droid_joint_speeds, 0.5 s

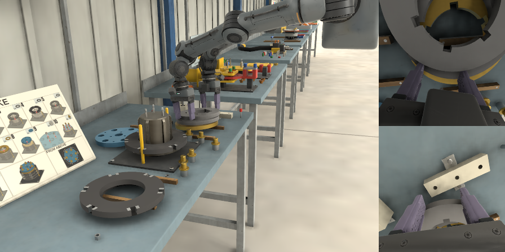R joints 82 -6 -126 36 -60 30 58, 595 -47 53, -9 10 -99, -99 12 10, 64. L joints 81 -3 -132 25 -66 35 30, 622 161 61, -10 0 -99, -99 12 10, 64. Torso joints 490. Base. Camera -115 1484 523, 45 -83 -32, -88 -47 -3

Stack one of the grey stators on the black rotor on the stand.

[0.19, 0.08, 0.01, 0.24, -0.04, 0.02, 0.08, 0.32, 0.17, 0.18, 0.30, 0.34, -0.15, -0.27, 0.02, 0.32, 0.001, 0.000, 0.000, 0.000]
